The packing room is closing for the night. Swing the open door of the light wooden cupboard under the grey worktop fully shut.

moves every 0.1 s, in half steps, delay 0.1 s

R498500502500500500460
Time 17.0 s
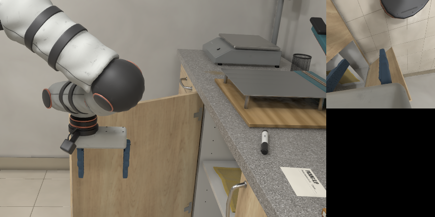C521 R460632460500600500400500490096e485552401

R495496515502500498460
R492488539508498500460
R487478565513498498460
R485470585517496497460
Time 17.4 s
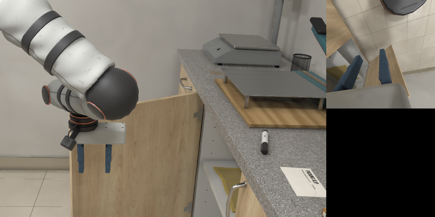C521 R459629468500600505401501489038e480560402

R481466598517496497462
R481464604517496497500
R479462606517496497500
R479460604517496497500
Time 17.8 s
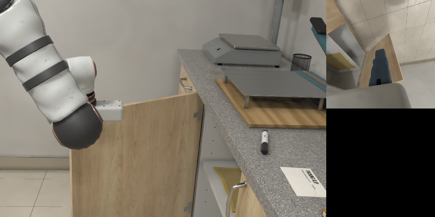C521 R455621490501598518401504486000e462578413

R477458604515496497500
R478458602513496494500
R478458602512496492500
R476456601512496492500
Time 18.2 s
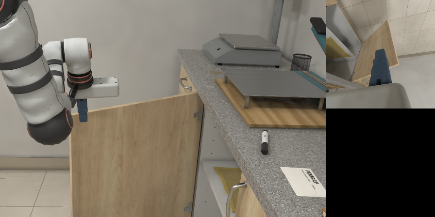C521 R450612512503596527402508483000e444584434

R476454599510496492500
R477454597510496490500
R475454597511496488500
R473452595511496488500
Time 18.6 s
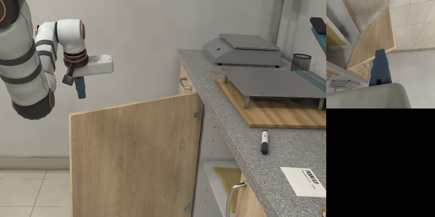C521 R444602534508594533403516480000e431577454

R473450595509496487500
R473450595509496485500
R472448592511494484500
R470446592513492484500
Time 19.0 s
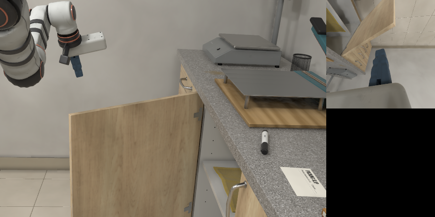C521 R438591555516591539407527476000e422563470

R473448586513492486500
R477452577513492486500
R480460559513494488500
R484470540512496492500
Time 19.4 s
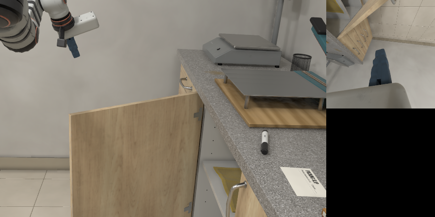C521 R432581572522585547411538473000e418546480

R491484523
R498494508504498499500
hold
hold
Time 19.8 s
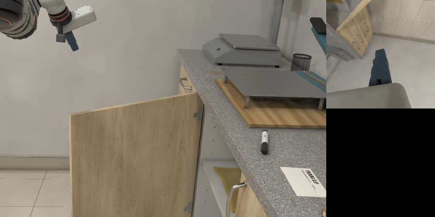C521 R431578575522583551413540473000e417542481

hold
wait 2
R497498495
hold
hold
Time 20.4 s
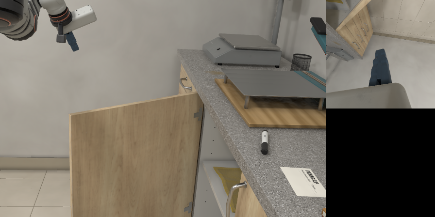C521 R431578575522583551412540473000e417543481

hold
R496502497
R498508498e500506502
R498518498e500518502
R498528498e500530502
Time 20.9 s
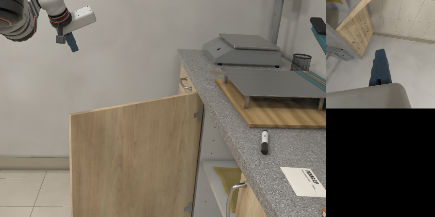C521 R431580575522583551412540473000e417545481

R498538498e500536500
R498546498e500538500
R498542498e500536500
R498532498e500534502
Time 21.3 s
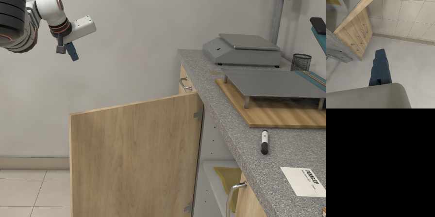C521 R431590575522583551412540473000e417554481

R499532496e500534502
R499532496e500532502
R498530498e500528502
R498526498e500528502
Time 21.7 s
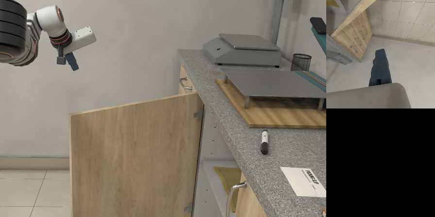C521 R431597575522583551412540473000e417561480

R498528498e500530502
R498530498e500530502
R498532498e500530502
R498530498e500530502
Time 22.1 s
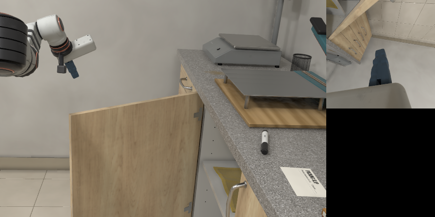C521 R431604575522583551412540473000e417568481

R496528497e500530502
R496528497e500532502
R498532498e500534502
R498534498e500534502
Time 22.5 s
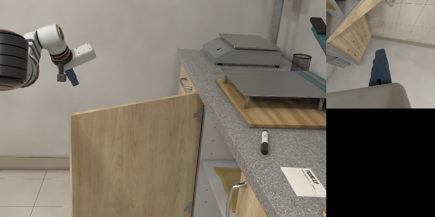C521 R431611575522583551412540473000e417575481

R498532498e500534502
R498534498e500534502
R498536498e500534502
R498532498e500534502
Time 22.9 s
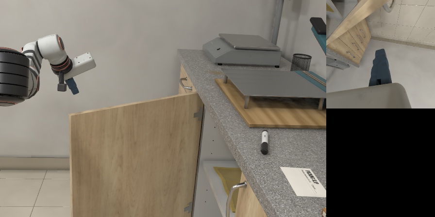C521 R431619575522583551412540473000e417583481

R499532496e500536502
R498534498e500534502
R498534498e500534502
R498532498e500534502
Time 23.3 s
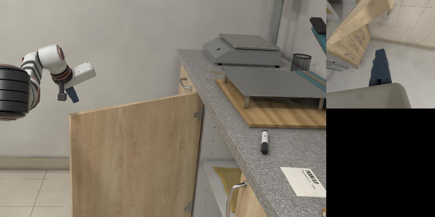C521 R431627575522583551412540473000e417591481

R498528498e500532502
R498522498e500530502
R498510498e500518502
Re499506504
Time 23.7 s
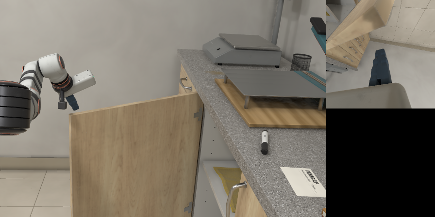C521 R431633575522583551412540473000e417597481

hold
hold
hold
R517502485495504493500
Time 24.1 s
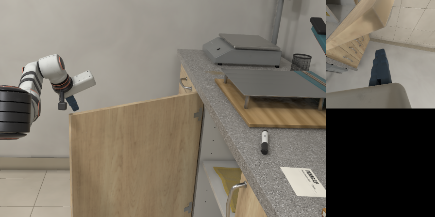C521 R431633575522583551412540473000e417597481

R534504470492508488500
R542504461491510486500
R543504458489512486500
R543504456489510486500
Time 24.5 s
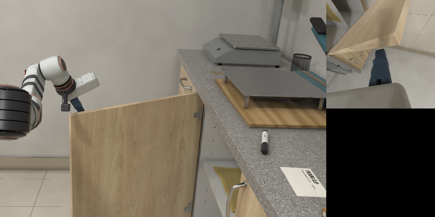C521 R440634568534584543415547476000e418603479

R544504452490510488500
R554506441487512485500
R564504433485514483500
R574504425485516481500
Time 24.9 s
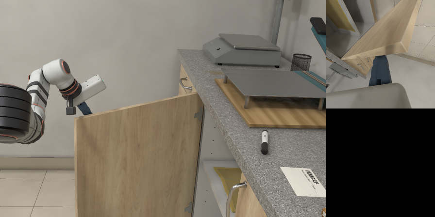C521 R451635556546583532418554479000e421610475

R583506423486514479500
R588506426486512479500
R589506430486512479500
R590506434488510477500
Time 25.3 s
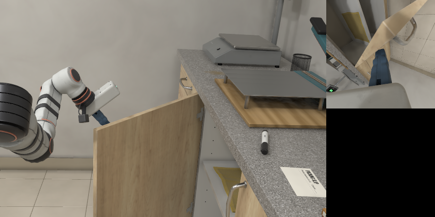C521 R471636540561577519425564481000e430620469

R594504439488508477500
R597504444490506478500
R598504448490506478500
R599504452492504478500
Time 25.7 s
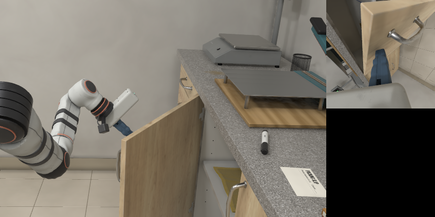C521 R492638528573567510436574479000e442625461

R600504457492502478500
R601504463494500478500
R600504469494498480500
R601504473496494481500
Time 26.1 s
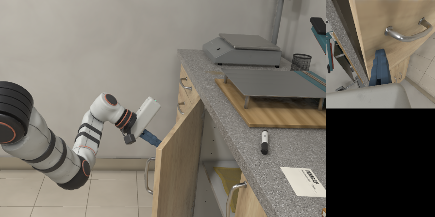C521 R515639520583555507448582475000e456626453

R602504477496492481500
R604504482497492483500
R600504487499490485500
R591502492500486488500
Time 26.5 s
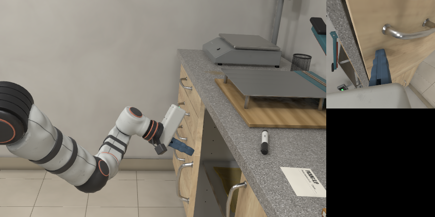C521 R538640516589545511460587470000e468622447

R581502494500486490500
R568500497502488492500
R553500500501488494500
R536500501503490496500
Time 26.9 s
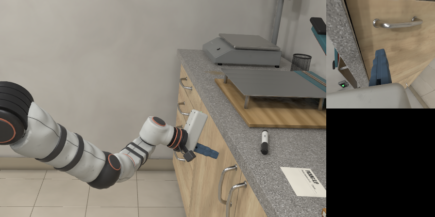C521 R554641516590540519468589466000e473617446

R525498499502492498500
R512498500
hold
hold
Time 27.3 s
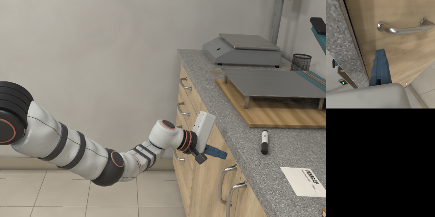C521 R558641516589539523470589466000e474616446

hold
R460506494500500500540
R420514490500500500540
R402518489500500500540
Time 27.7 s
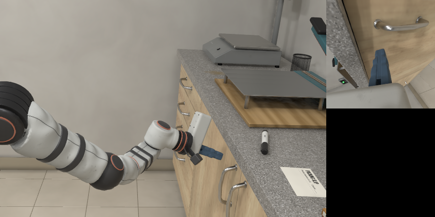C521 R549642515589539523470589466015e474619441

R398520488500500500540
R400520488500502500540
R410518490500502500540
R428514492498500500523
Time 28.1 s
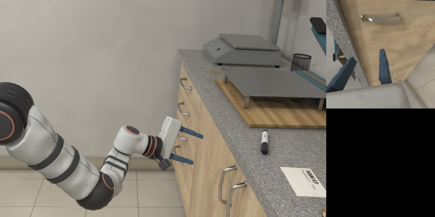C521 R528646513590538523471590467094e468627434

R448510494
R472506497
hold
R498500500
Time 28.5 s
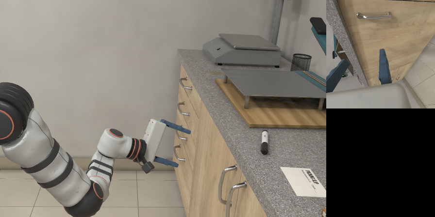C521 R521648512590538523471589466096e464630433

hold
hold
hold
hold
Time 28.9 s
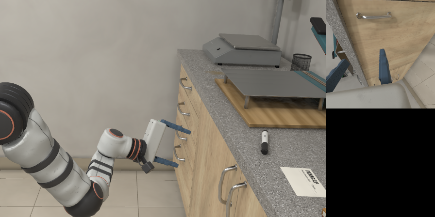C521 R521648512589538523471589466096e464630433

hold
hold
hold
hold
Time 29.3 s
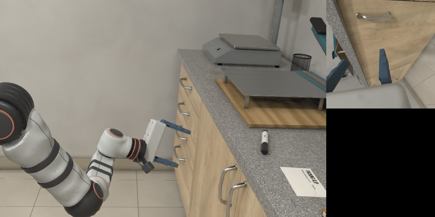C521 R521648512589538523471589466096e464630434

done
